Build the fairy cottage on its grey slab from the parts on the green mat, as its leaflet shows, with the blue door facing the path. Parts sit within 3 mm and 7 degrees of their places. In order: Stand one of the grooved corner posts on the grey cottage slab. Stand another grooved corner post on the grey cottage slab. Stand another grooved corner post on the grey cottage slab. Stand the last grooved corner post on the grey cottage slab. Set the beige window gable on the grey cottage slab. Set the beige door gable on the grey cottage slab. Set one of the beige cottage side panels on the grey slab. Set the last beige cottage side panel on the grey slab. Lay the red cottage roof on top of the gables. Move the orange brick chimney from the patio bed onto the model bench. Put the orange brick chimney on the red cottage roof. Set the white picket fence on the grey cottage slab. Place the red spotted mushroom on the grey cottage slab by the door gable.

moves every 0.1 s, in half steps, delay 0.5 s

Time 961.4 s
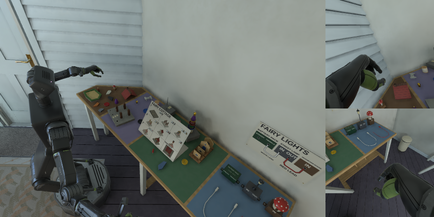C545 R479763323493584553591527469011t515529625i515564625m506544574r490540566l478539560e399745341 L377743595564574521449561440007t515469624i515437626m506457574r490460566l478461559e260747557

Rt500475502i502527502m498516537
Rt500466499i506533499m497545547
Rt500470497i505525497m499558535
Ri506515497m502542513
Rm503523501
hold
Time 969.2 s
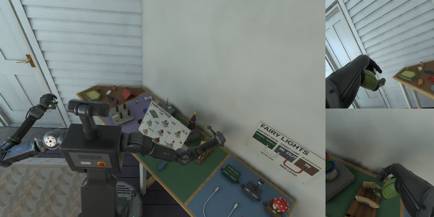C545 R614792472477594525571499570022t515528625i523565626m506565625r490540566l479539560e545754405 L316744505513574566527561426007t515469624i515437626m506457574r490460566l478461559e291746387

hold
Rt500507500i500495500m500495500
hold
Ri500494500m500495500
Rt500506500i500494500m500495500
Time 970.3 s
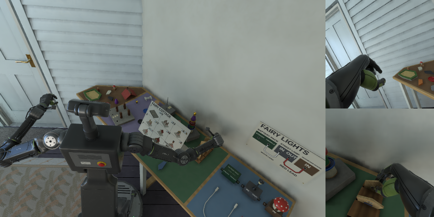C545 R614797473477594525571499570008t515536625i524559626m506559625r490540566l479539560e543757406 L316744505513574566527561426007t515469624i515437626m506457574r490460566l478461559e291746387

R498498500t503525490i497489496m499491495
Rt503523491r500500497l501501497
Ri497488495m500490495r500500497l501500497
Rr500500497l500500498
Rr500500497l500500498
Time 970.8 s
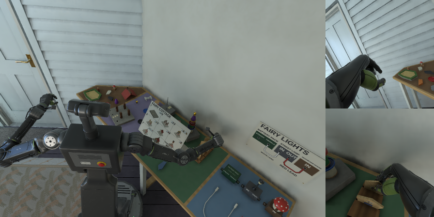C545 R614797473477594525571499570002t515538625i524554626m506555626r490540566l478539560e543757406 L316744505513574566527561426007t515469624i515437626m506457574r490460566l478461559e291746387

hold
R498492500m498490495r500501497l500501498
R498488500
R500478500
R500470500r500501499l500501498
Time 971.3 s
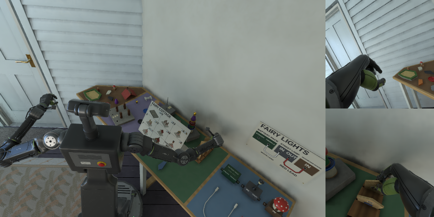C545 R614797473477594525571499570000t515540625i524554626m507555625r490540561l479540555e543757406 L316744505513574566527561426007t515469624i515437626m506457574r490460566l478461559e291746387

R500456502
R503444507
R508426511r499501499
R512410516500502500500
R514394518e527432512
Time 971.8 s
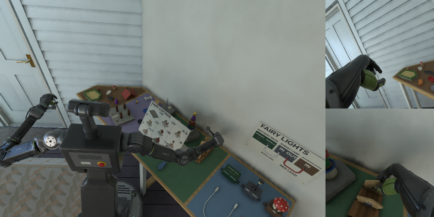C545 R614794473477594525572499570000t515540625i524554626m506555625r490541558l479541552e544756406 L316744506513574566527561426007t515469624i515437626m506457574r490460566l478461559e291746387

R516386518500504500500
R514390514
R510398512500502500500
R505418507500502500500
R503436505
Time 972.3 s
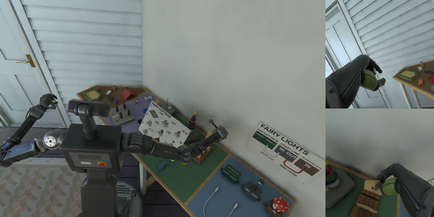C545 R616776475477594525572499569000t515540625i524554626m506555625r490542556l478541551e547749407 L316744505513574566527561426007t515469624i515437626m506457574r490460566l478461559e291746387

R502448502
R502454500
R500460500500502500500
R498458502
R495454503
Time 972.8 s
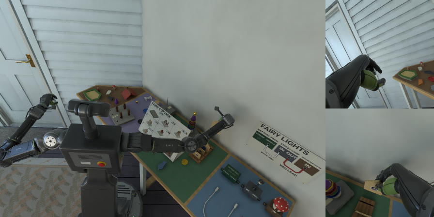C545 R619750479477594525574500568000t515540625i524554626m506555625r490542556l478541551e552728410 L316744506513574566527561426007t515469624i515437626m506457574r490460566l478461559e291746387

R495448503
R496442501
R494432499
R490422497500502498500
R485412494
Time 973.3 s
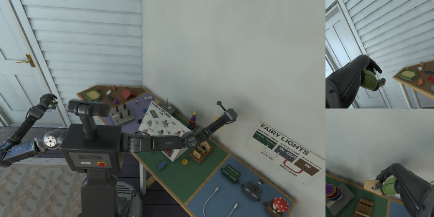C545 R620739478478594525575500566000t515540625i524554626m506555625r490542556l478541551e552721414 L316744505513574566527561426007t515469624i515437626m506457574r490460566l478461559e291746387

R479404491500502500500
R469394489500504500500
R459390488
R445394490500504500500
R432402494500504500500
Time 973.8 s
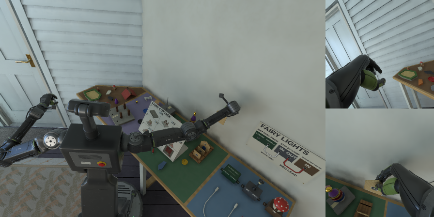C545 R619723478478594526576500565000t515540625i524554626m506555625r490542556l478541551e550713423 L316744506513574566527561426007t515469624i515437626m506457574r490460566l478461559e291746387

R419418498500504500500
R411436503500504502500
R414458508e503522505
R420472511500502500500e513518480
R417484514500502500500e518516456
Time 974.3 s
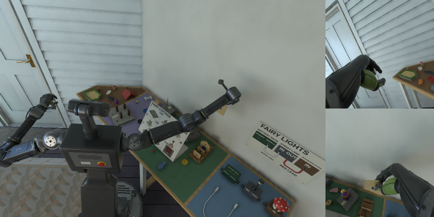C545 R609696475479594527578500563000t515540625i524554626m506555625r490542556l478541551e547699427 L316744506513574566527561426007t515469624i515437626m506457574r490460566l478461559e291746387

R404496520500502502500e517516454
R393508527501502504500e513516464
R388520534e510518475
R405522531499500504500e504512486
R449512519
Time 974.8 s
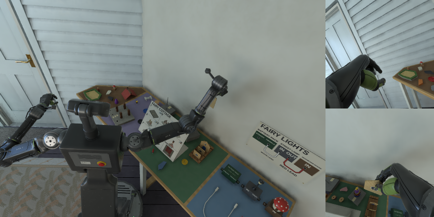C545 R587683477481594527581499559000t515540625i524554626m506555625r490542556l478541551e547703428 L316744506513574566527561426007t515469624i515437626m506457574r490460566l478461559e291746387

hold
R498498500
hold
hold
R455514518
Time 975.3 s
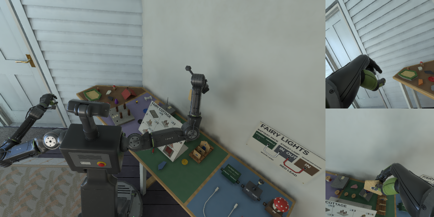C545 R562687484481594528582500558000t515540625i524554626m506555625r490542556l478541551e551707419 L316744506513574566527561426007t515469624i515437626m506457574r490460566l478461559e291746387

R410532535500502500500
R390542545
R392544545500502500500
R394548547
R400550546500502502500
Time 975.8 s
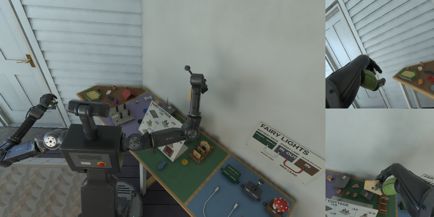C545 R561687485480594528582501558000t515540625i524554626m506555625r490542556l478541551e550707419 L316744506513574566527561426007t515469624i515437626m506457574r490460566l478461559e291746387

R402554546
R404556549500502500500
R406556549500502500500e480498552
R406556549
R408558549
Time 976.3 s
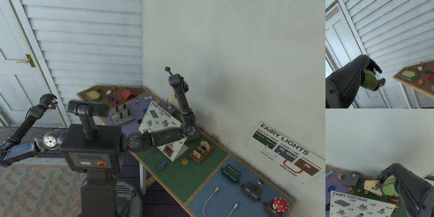C545 R533699497481594528582500557000t515540625i524554626m506555625r490542556l478541551e550709424 L316744506513574566527561426007t515469624i515437626m506457574r490460566l478461559e291746387

R408562551e465496562
R410560550500502500500e458496565
R412560550e452502568
R412564550
R414564550
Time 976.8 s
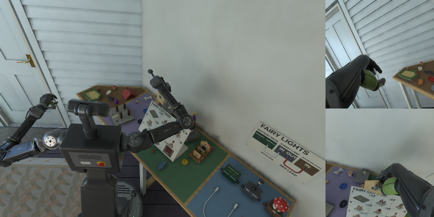C545 R507715511481594528583500555000t515540625i524554626m506555625r490542556l478541551e544709438 L316744506513574566527561426007t515469624i515437626m506457574r490460566l478461559e291746387

R416564550502502500500
R416564550
R416566552
R418566551500502502500e426522550
R418566551
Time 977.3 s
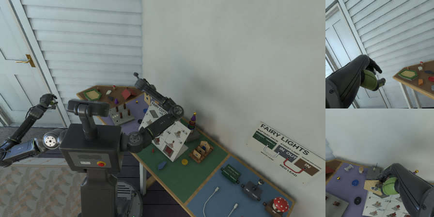C545 R482732525481594528584500554000t515540625i524554626m506555625r490542556l478541551e532710456 L316744506513574566527561426007t515469624i515437626m506457574r490460566l478461559e291746387

R420566553
R420568553
R422566551502502500500
R431558547
R444548538
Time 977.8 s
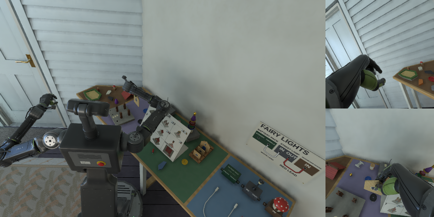C545 R459751540481594528585501553000t515540625i524554626m506555625r490542556l478541551e513717472 L316744506513574566527561426007t515469624i515437626m506457574r490460566l478461559e291746387

R462534527
R477520517
R491508507i498489496m499489494r500501499
Re492494503
hold
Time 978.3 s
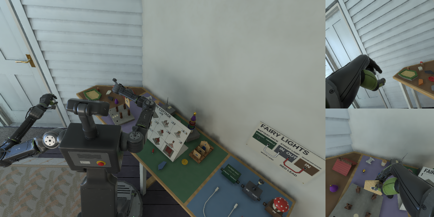C545 R438769554481594528585501552000t515540625i524554626m506555625r490542556l478541551e489725481 L315744506513574566527561426007t515469624i515437626m506457574r490460566l478461559e292746386

hold
hold
hold
hold
hold
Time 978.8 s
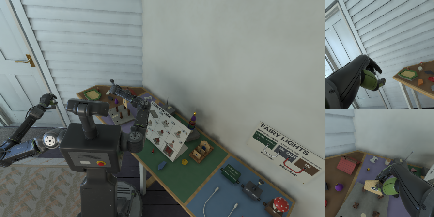C545 R433773557481594529585501552000t515540625i524554626m505555625r490543556l478541551e480727482 L316744506513574566527561426007t515469624i515437626m506457574r490460566l478461559e291746387

hold
hold
R507498497
hold
R505498497
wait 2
R505502497502502498500
R507508497504504499500
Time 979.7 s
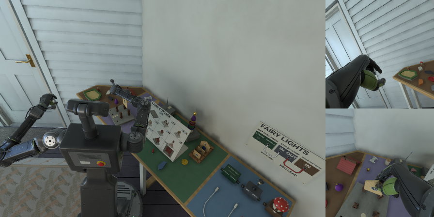C545 R433773557481594529585501552000t515540625i524554626m505555625r490543556l478541551e481727482 L315744506513574566527561426007t515469624i515437626m506457574r490460566l478461559e291746387

R507512495504504499500
R507512495504504499500
hold
R504500499502502498500i497488495
hold
R501498496500500500500
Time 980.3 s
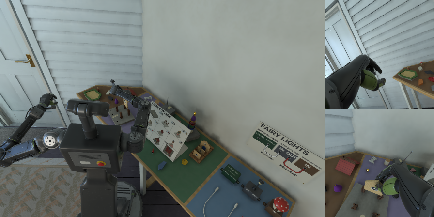C545 R434774557482594530586500551000t515540625i524554626m505555625r490543556l478541551e481728482 L315744506513574566527561426007t515469624i515437626m506457574r490460566l478461559e291746387

hold
hold
hold
hold
R502498498500500502500
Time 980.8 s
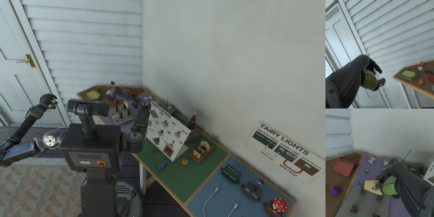C545 R435776557484593533587497549000t515540625i525554626m505555625r490543556l478541551e481729482 L316744506513574566527561426007t515469624i515437626m506457574r490460566l478461559e291746387

hold
R504502499
R504504499
R504506499
R502504498
R502504498
R500504498
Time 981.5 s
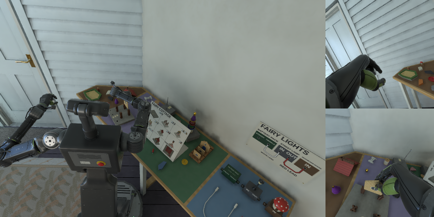C545 R435776557484593533587498549000t515540625i525554626m505555625r490543556l478541551e481729482 L316744506513574566527561426007t515469624i515437626m506457574r490460566l478461559e291746387

R501504496
R501502496
hold
Ri496487494
hold
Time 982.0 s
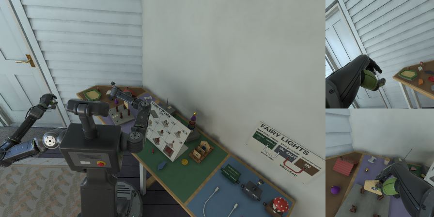C545 R435778557484593533587498549000t515540625i525554626m505555625r490543556l478541551e481730482 L316744506513574566527561426007t515469624i515437626m506457574r490460566l478461559e291746387

hold
hold
R502504498
R502512498
R502522498498502500500
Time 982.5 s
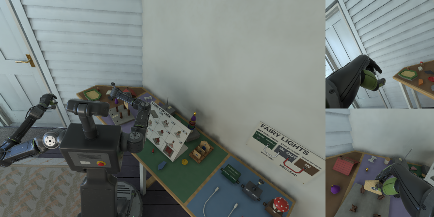C545 R435779557484593533587498549000t515540625i525554626m505555625r490543556l478541551e481731481 L316744506513574566527561426007t515469624i515437626m506457574r490460566l478461559e291746387

R502530498
R503532496
R503534496
R502532498
R502530498e490512499
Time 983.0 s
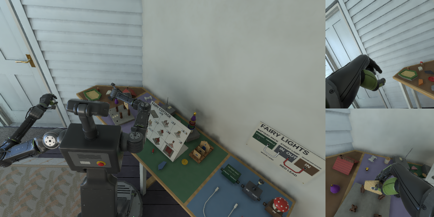C545 R435781557484593532587498549000t514540625i524553625m505555625r490543556l478541551e481731481 L316744506513574566527561426007t515469624i515437626m506457574r490460566l478461559e291746387

R501526496e492508499
R501520496
R503512496
R502506498
hold
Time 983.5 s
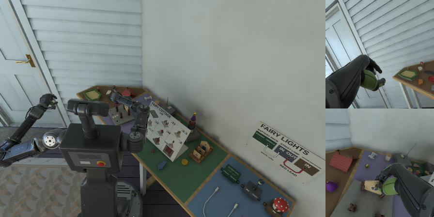C545 R435790557484594532587498549000t514540625i524553625m505555625r490543556l478541551e479736481 L316744506513574566527561426007t515469624i515437626m506457574r490460566l478461559e291746387

hold
hold
Rt503517493i497491496m500492496
Rt501506498i499497499m500497499
Rt500499500i500501500m500501500
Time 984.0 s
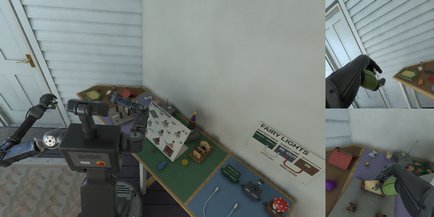C545 R435794557484593532587498549000t514540625i524553625m505555625r490543556l478541551e478738480 L315744506513574566527561426007t515469624i515437626m506457574r490460566l478461559e291746387

Rt500497500i501503500m500503500
Rt500496500i500504500m500504500
hold
Rm500501500r500499502l500499501
Rm500499500r500498504l500499504
Rt501498500i500503500m501502500l501498504
Rr500499506l500500504
Rl500500502
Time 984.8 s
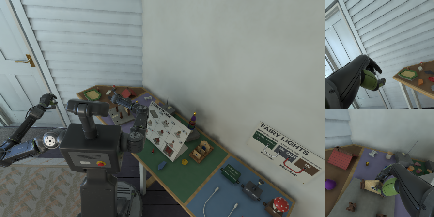C545 R435795557484593532587498549006t514536625i525556625m505558625r490543556l478541551e478738480 L316744506513574566527561426007t515469624i515437626m506457574r490460566l478461559e291746387

Rr500500504l500500502
Rt500498500i499502500m500502500r500500502
Rr500500502l501500502
Rm500501500r500500502
Rl500500502
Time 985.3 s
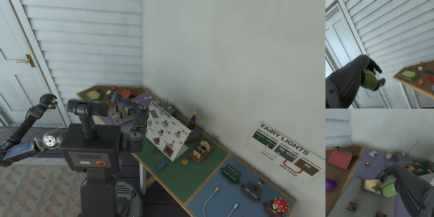C545 R435795557484593532587498549012t515533625i524560625m506560625r490541561l478540555e478738480 L316744506513574566527561426007t515469624i515437626m506457574r490460566l478461559e291746387

Rl500500501
R502496498
R503492496l501499501
R503480494
R505466491
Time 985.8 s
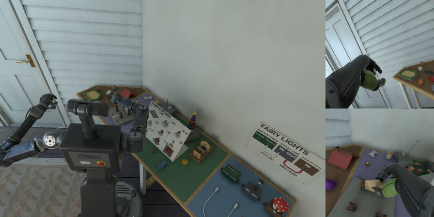C545 R435795557484593532587498549017t515531625i523563625m506562625r490541566l478540559e478738480 L316744506513574566527561426007t515469624i515437626m506457574r490460566l478461559e291746387

R514448484
R526434475
R540422463500498502500e563462497
R551414453502496502500m500501500e578456491
R561410444e583456484
R565412441502498502500i500501500e584458476
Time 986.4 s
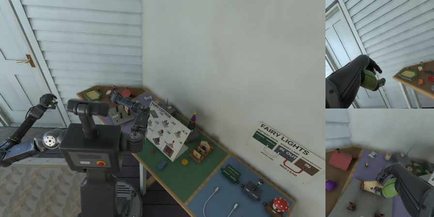C545 R435790555484593532587498549017t515531625i523563625m506562625r490541566l479539560e480737480 L315744506513574566527561426007t515469624i515437626m506457574r490460566l478461559e291746387

R570414437
R572416436500496502500t500499500
R574418434
R576422434502496502500m500501500
R578426433
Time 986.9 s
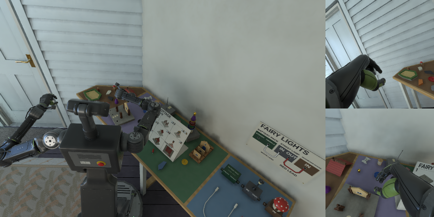C545 R448768544482593533587499550017t515531625i523563625m506563625r490541566l479539560e498727478 L316744506514574566527561426007t515469624i515437626m506457574r490460566l478461559e291746387

R579430431502498502500t500499500i500501500e574468434
R581434429502496502500
R585438427m500501500
R588442426502496502500
R590448424502496502500t500499500i500501500
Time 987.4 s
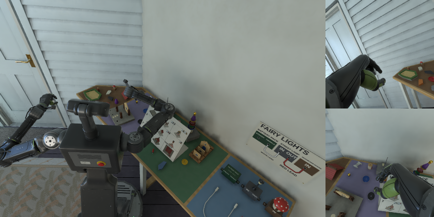C545 R467747527479592535585499553019t515530625i523564625m506564625r490541566l479539560e521718467 L316744506514574566527561426007t515469624i515437626m506457574r490460566l478461559e291746387

R594454425502496502500
R594460425502496502500
R596468425502496502500
R598476425502494502500
R599484428504494503500
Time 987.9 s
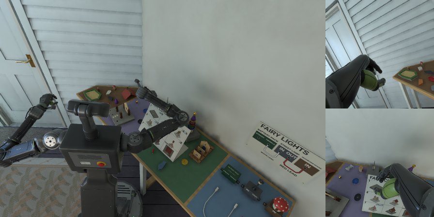C545 R489730508477590536583499555021t515529625i523564626m506565625r490541566l479539560e540713446 L316744506514574566527561426007t515469624i515437626m506457574r490460566l478461559e291746387

R603490428504496503500
R605500430502496502500
R606510435502496502500e474534375
R606520439504496503500e467540392
R605528444504496503500
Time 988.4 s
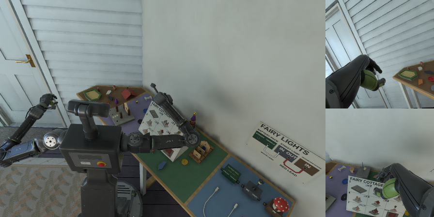C545 R514722488474589537581500559022t515528625i523565626m506565625r490541566l479539560e553716412 L316744506513574566527561426007t515469624i515437626m506457574r490460566l478461559e291746387

R604538448504496501500
R604546452504496501500e468530443
R603552458502496502500e477530464
R602558466502496502500e483526477
R599566474502496500500e491522493
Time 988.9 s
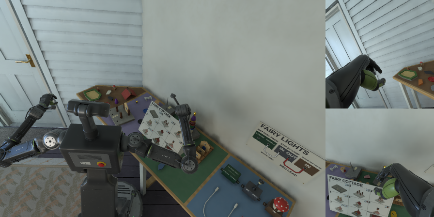C545 R542724470469587538578500562022t515528625i523565626m506565625r490541566l479539560e548724376 L316744505513574566527561426007t515469624i515437626m506457574r490460566l478461559e291746387

R596572478502496500500
R593576485504496501500
R593580489
R589582497502498500500
R587586500502496500500
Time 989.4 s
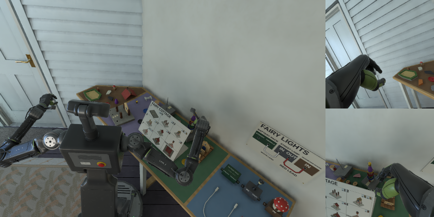C545 R570738459466585539576500565022t515528625i523565626m506565625r490541566l479539560e541731363 L316744505513574566527561426007t515469624i515437626m506457574r490460566l478461559e291746387

R582586508502496500500e522518560
R575582511502498500500
R563572513502498500500
R551558511
R535538511
